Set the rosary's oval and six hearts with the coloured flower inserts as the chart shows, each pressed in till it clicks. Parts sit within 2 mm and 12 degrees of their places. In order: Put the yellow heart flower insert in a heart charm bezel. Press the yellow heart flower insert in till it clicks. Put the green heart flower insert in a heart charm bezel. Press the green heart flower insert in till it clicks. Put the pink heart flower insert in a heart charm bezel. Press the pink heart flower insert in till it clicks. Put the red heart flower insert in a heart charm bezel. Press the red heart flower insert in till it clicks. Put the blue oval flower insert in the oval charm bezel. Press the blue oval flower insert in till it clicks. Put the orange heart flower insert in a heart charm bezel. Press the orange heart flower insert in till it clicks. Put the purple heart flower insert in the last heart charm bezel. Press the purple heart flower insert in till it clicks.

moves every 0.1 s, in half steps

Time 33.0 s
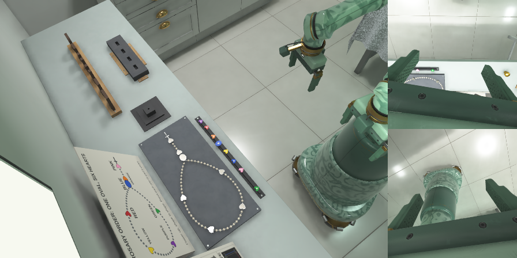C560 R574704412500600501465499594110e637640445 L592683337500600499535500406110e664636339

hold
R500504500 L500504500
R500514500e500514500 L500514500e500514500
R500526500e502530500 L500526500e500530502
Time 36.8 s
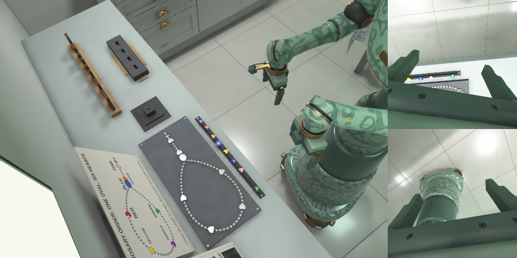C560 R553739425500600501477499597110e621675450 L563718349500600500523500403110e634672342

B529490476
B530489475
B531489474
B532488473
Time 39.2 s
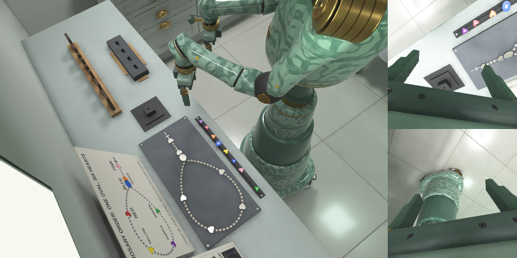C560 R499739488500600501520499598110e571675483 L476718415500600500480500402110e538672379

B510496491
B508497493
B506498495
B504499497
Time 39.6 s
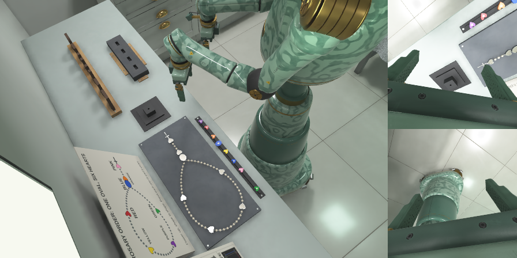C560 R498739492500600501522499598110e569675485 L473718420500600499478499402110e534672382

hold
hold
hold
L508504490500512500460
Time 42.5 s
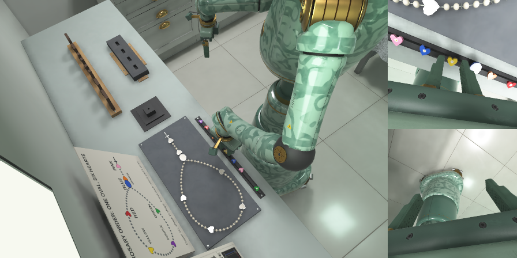C560 R497739492500600501522499597110e569675485 L507756370500600500432501573028e543661322

hold
L500502500
L500500500500500500472
hold
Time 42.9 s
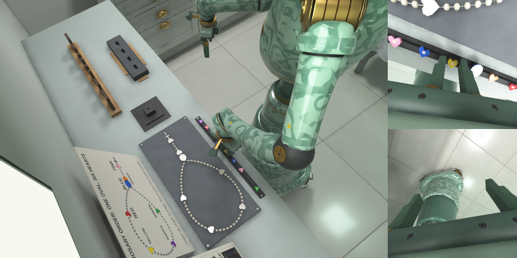C560 R497739492500600501522499597110e569675485 L507757369500600500432501573017e543661322

hold
hold
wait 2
L500486500
L500472498500498500500
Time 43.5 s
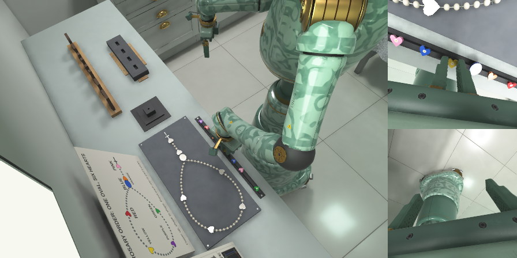C560 R497739492500600501522499597110e569675485 L507755369500600500432500573016e543661322

L497464486500488500500
L494462469500474500500
L486470439500450500500
L480482414500428500500e519468460
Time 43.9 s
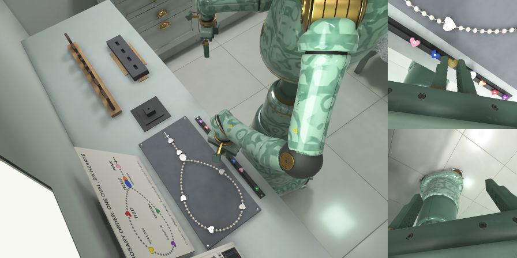C560 R497739492500600501522499597110e569675485 L504748360500600500414500551016e545656315

L475490401500416500500e520468464
L477494401500416500500e514470469
L477496399500416500500
L477498401500416500500
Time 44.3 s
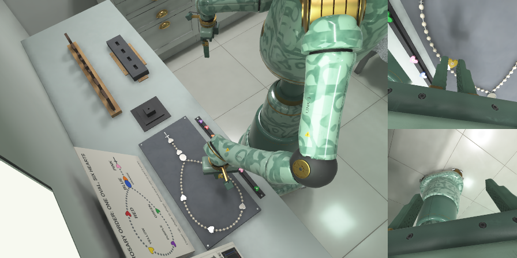C560 R497739492500600501522499597110e569675485 L499746338500600500401500490016e548649308

L477498401500416500500
L477498401498418500500
L477500401498418498500
L477500401500418500500
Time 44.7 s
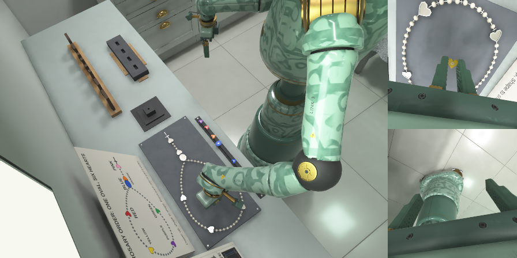C560 R497739492500600501522499597110e569675485 L494746316500600500426500433016e548645305

L477498401500416500500
L478498406498420500500
L482500428498440500500
L490500457498464500500
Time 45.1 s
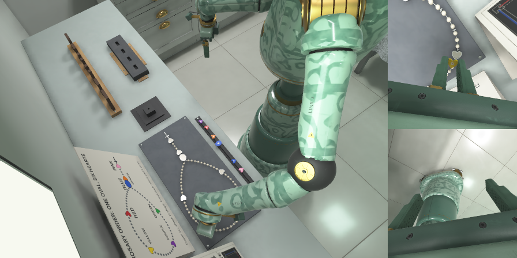C560 R497739492500600501522499597110e569675485 L490746299500600501469501405016e546645305

L496500480498484500500
hold
L500498500500500500500
hold
hold
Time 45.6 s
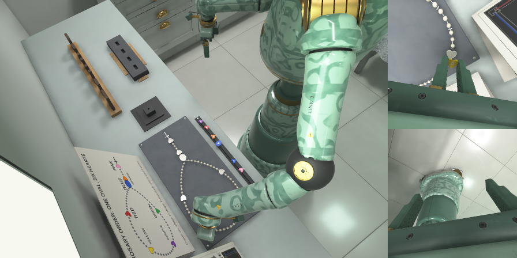C560 R497739492500600501522499597110e569675485 L489746297500600500473500404016e545645305

L500520502
L501536504500502500500
L501536504
L500526502
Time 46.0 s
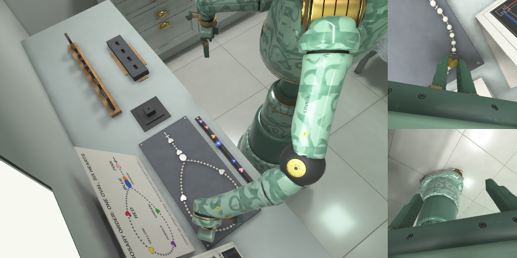C560 R497739492500600501522499597110e569675485 L489753298500600500472500404016e543650309

L502520502
L502518502
L502518500
L502520500
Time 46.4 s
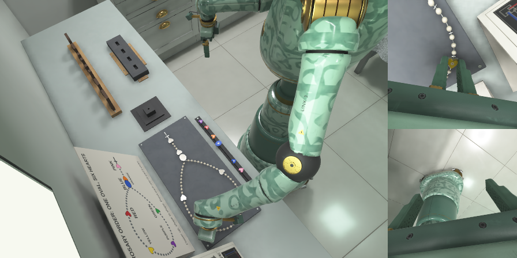C560 R498739493500600501522499597110e569675485 L489755298500600500472500404016e541652312

L502520500
hold
L502506500
L500496502502500500510
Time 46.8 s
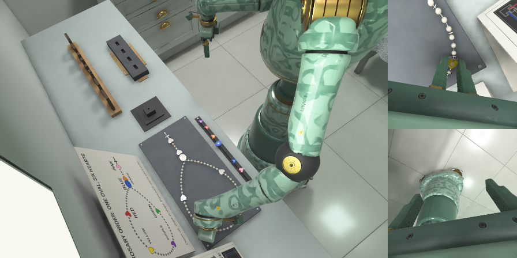C560 R497739492500600501522499597110e569675485 L489755298500600500472500404016e541652312

L500494502500500500505
hold
hold
hold
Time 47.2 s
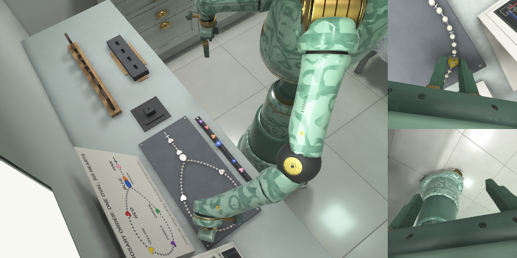C560 R497739493500600501522499597110e569675485 L489755298500600500472500404021e542652312

hold
hold
hold
hold
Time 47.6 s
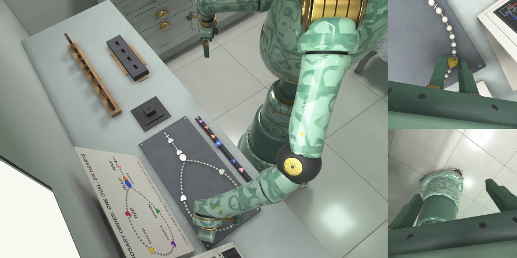C560 R497739492500600501522499597110e569675485 L489755298500600500472500404021e542652312

hold
hold
L500490500500500500507
L502482500500502500500
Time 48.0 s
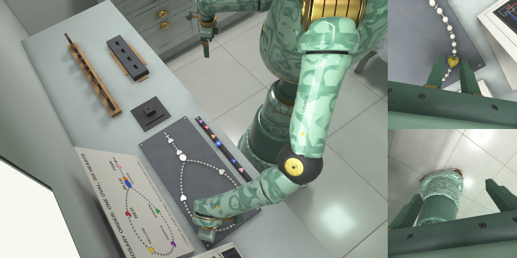C560 R497739492500600501522499597110e569675485 L489753298500600500472500404028e542651311

L507476505500512500500
L516476511500526500500
L531480525502550500500
L544488536502572500500
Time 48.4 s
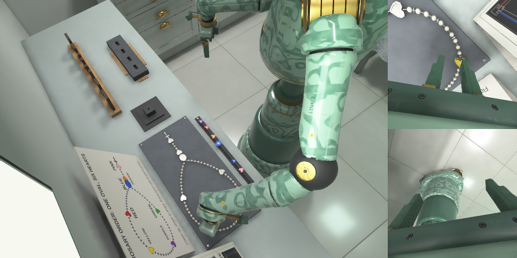C560 R497739492500600501522499597110e569675485 L494749302500600500446500416028e547646306

L550492539500582500500e533476479
L550496539500584500500
L551498541502584500500
L551498541502582500500
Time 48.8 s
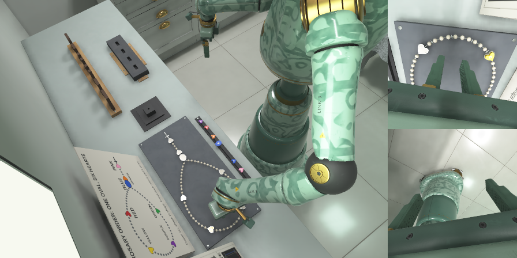C560 R497739492500600501522499597110e569675485 L505748310500600500407500464028e553641301

L550498539500582500500
L550500539500582500500
L551500541502582500500
L551500541502584500500
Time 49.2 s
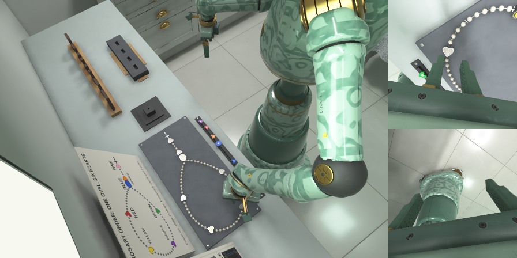C560 R497739492500600501522499597110e569675485 L516748319500600500403500526028e555636299

L550500539500582500500
L548500540500582500500e509496496
L551502541500582500500
L550504539500578500500
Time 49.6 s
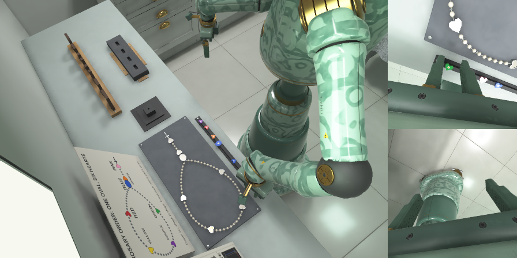C560 R497739492500600501522499597110e569675485 L527749328500600500437500578028e556635298

L534504530502560500500
L520504519502538500500
L510502508500516500500
hold
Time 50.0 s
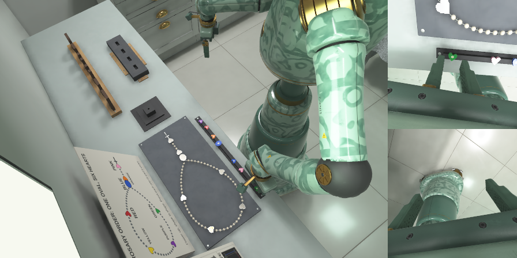C560 R497739492500600501522499597110e569675485 L531750331500600500458500591028e556636298

hold
hold
L500518500500500500500
L500534502500502500500
L500530502
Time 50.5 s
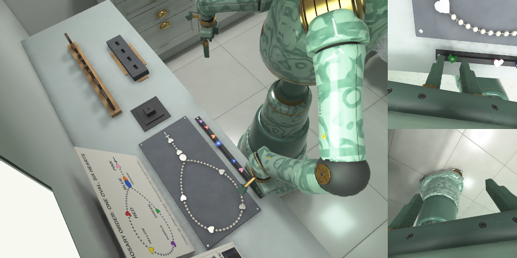C560 R497739492500600501522499597110e569675485 L531753331500600500458500591028e557639300

L500522500
L500512500
L500506500
hold
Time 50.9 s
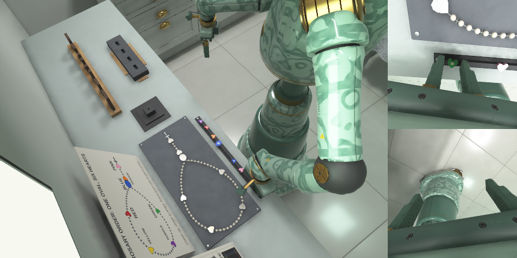C560 R497739492500600501522499597110e569675485 L531757331500600500458500591028e557641301

hold
L502500500500500500472
hold
hold
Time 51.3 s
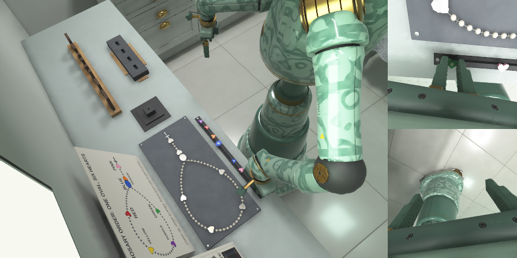C560 R497739492500600501522499597110e569675485 L531757331500600500458500591016e557642301

hold
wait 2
L500486500
L498470502500498500500
L494462503500488500500
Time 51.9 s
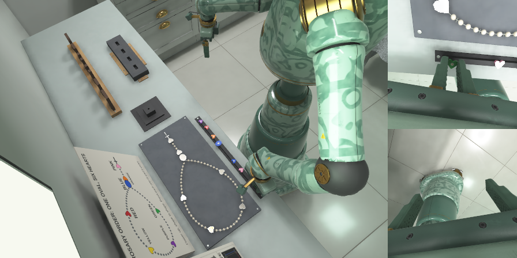C560 R497739492500600501522499597110e569675485 L531753332500600500457500590016e557639300

L487464507500474500500
L476472515500452500500e508496498
L463480521500430500500e514516510
L460488524500420498500e516528517
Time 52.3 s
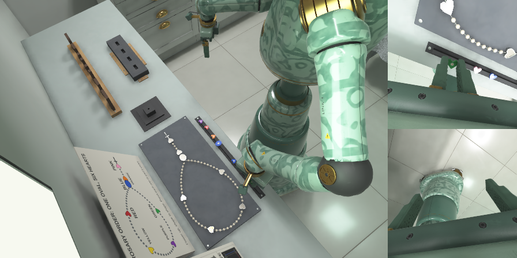C560 R497739492500600501522499597110e569675485 L525747335500600500424500565016e558638299

L458494524500418500500
L459496522500420500500
L459498522500418500500
L458498524500420500500
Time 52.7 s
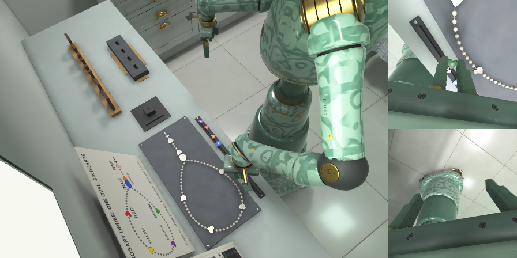C560 R497739492500600501522499597110e569675485 L516747340500600500400500509016e561645305

L460498524498420500500e512546541
L460500524498418500500e511548545
L462500524500420500500e506544544
L460498524500420500500e501544547
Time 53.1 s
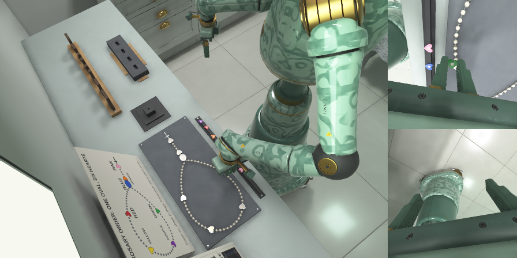C560 R497739492500600501522499597110e569675485 L507746345500600500413500450016e563655313

L461500522500424500500
L471500518500442500500
L482500512500464500500
L493498505498484500500
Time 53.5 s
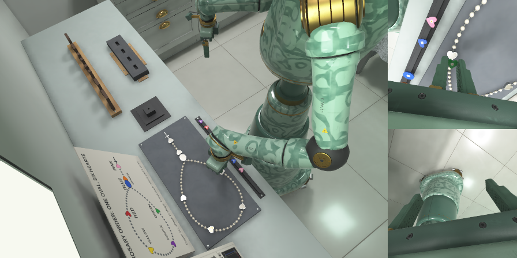C560 R497739492500600501522499597110e569675485 L502746348500600500438500422016e562662321

hold
L500500500500500500500
hold
L500502500
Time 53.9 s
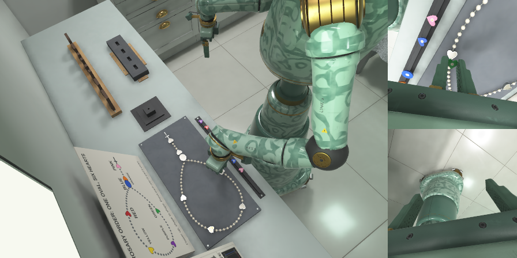C560 R497739492500600501522499597110e569675485 L501746348500600500439500421016e562662322

L502518500
L502536502
L500536500
L500526500
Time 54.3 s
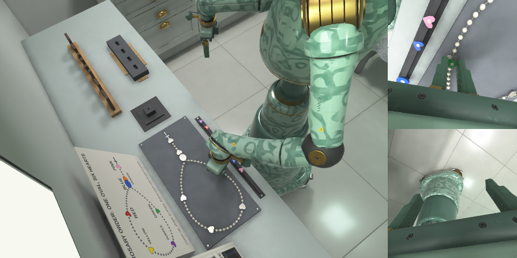C560 R497739492500600501522499597110e569675485 L501753348500600500439500421016e561664324

L502520500
L502518500
L502518498
L502520500
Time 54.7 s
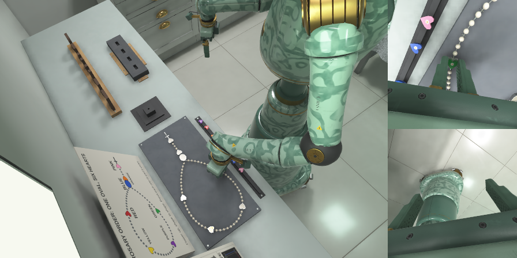C560 R498739493500600501522499597110e569675485 L501756348500600500439500421016e560665326

L504520497
L504518497
L502508500
L502498500502500500510
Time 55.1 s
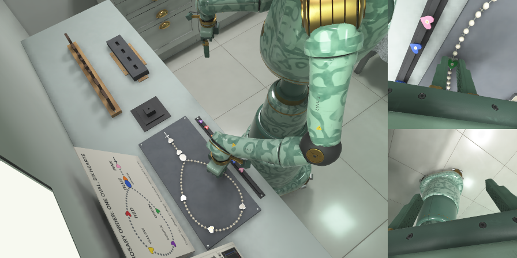C560 R497739493500600501522499597110e569675485 L501756348500600500438500421016e560665326

L502496500502498500505
hold
L500496500500500500500
hold
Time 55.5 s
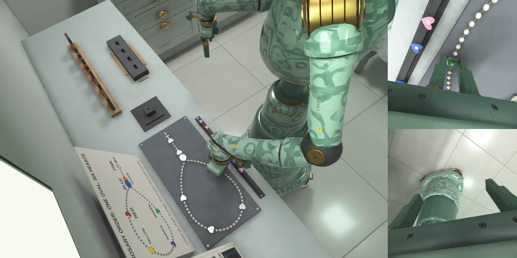C560 R497739492500600501522499597110e569675485 L502755348500600500439500421021e560665325

hold
hold
hold
hold
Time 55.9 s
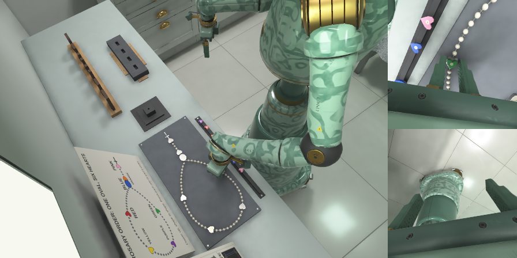C560 R497739492500600501522499597110e569675485 L502755348500600500439500421021e560664325

L500490502500500500507
L500482500500502500500
L506478499500512500500
L510476500500526500500
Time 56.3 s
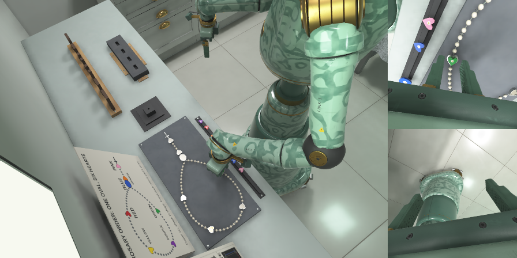C560 R497739492500600501522499597110e569675485 L502751348500600500434500425028e561663323

L518480501500552500500
L525488503500574500500
L529494503500582500500e496474468
L529496503500584500500e494474471
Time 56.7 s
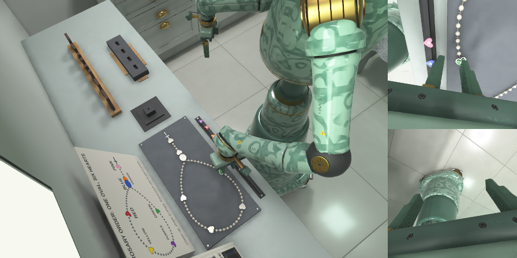C560 R497739492500600501522499597110e569675485 L507749349500600500405500470028e560658316

L529498503500584500500e488474470
L529498503500586500500e485474472
L529500503502586500500e485474474
L529500503502584500500e484476479
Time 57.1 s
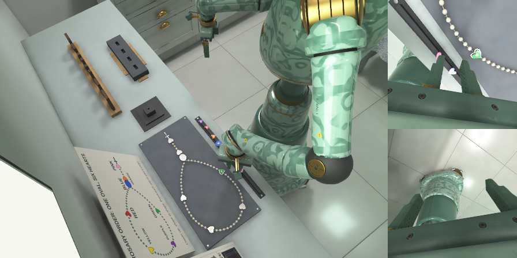C560 R497739492500600501522499597110e569675485 L514749349500600500406500534028e558652310

L529500503500584500500e484480481
L527502501500580500500e485482485
L520504500500562500500
L513504502502538500500
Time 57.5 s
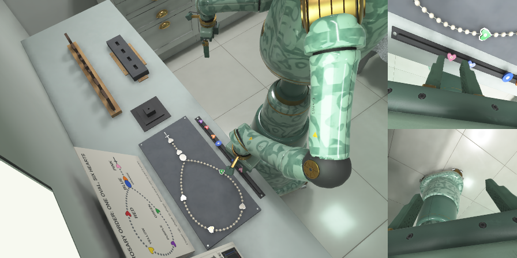C560 R497739492500600501522499597110e569675485 L519749349500600500435500576028e555648307

L506504501502518500500
L502500500500504500500
hold
hold
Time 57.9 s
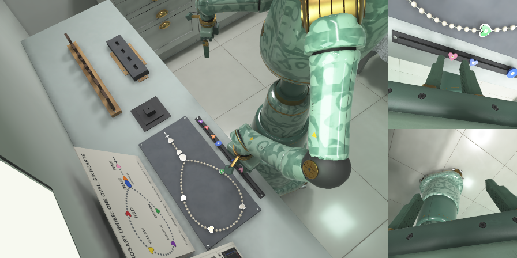C560 R497739492500600501522499597110e569675485 L519750350500600500439500579028e554648307

L500516502
L500532502
L500532502
L500522500
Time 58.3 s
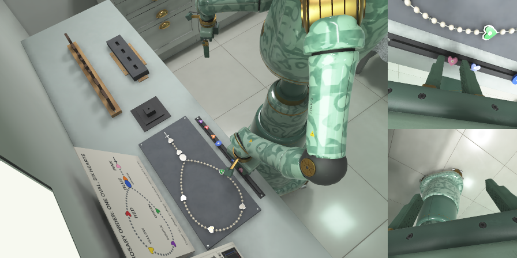C560 R497739492500600501522499597110e569675485 L519755350500600500439500579028e554651309

L500512500
L500506500
hold
L500500500
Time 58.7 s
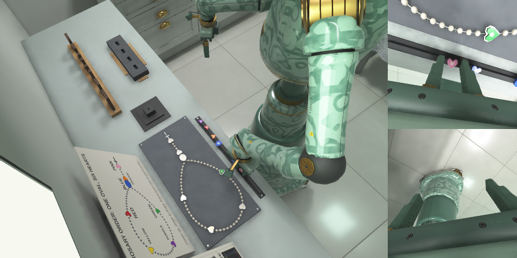C560 R497739492500600501522499597110e569675485 L519757350500600500438500579028e554652310

L500500500500500500472
hold
hold
hold
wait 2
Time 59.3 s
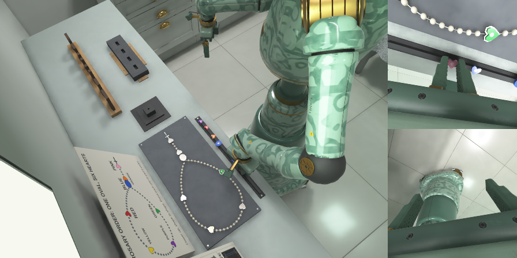C560 R497739492500600501522499597110e569675485 L519757350500600500438500579016e554652310

L500486500
L498470500
L485462507500490500500
L467464519500478500500
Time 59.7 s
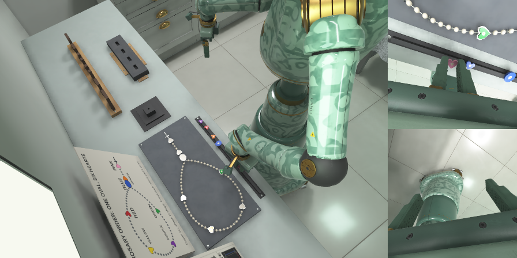C560 R497739492500600501522499597110e569675485 L517751351500600500434500576016e554650308

L435472535500460498500
L405482549500442498500e473550550
L392490555500434500500
L391492558498430500500
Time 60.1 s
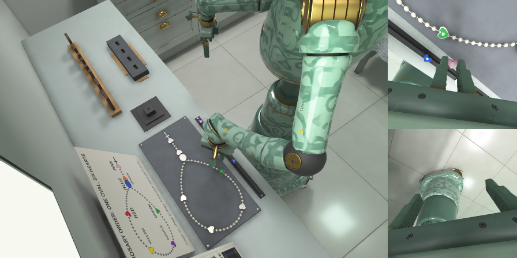C560 R497739492500600501522499597110e569675485 L497747361500600500409500541016e548659317

L393494557498432500500
L393496557500432500500
L392498555500432502500
L390498556498432502500
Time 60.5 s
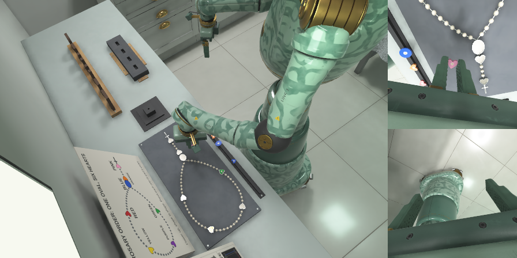C560 R497739492500600501522499597110e569675485 L473747373501600501401501490016e534667337

L392498555498432500500
L396498554498434500500
L422498541498452502500
L452496525498470502500
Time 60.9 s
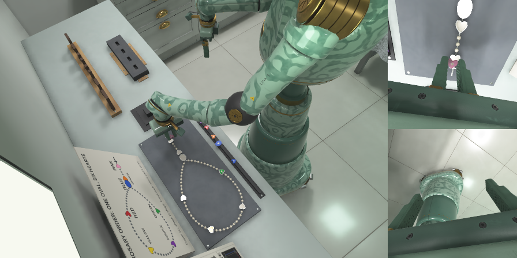C560 R497739493500600501522499597110e569675485 L454746384501600500413501450016e517665357

L479498508500486502500
L494498499500496502500
L502500498
hold
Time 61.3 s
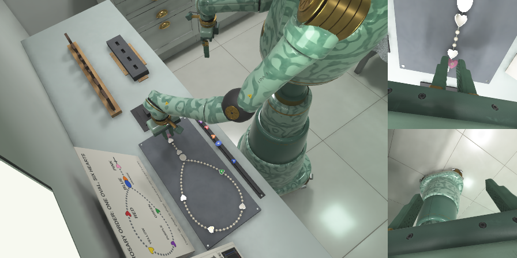C560 R497739492500600501522499597110e569675485 L453746384500600500415500447016e515664359

hold
hold
L502520498
L502538498
